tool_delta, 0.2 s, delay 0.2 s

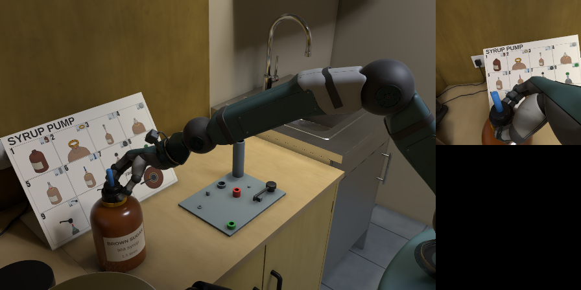R -227 505 721, -61 66 -43, -52 9 85, 43, tips 11 16 124, 24 73 125, 7 73 124. Camera 1500, 0 48 88, 100 0 0

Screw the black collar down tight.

R499502500501498500514t503496500i500509500m499509501
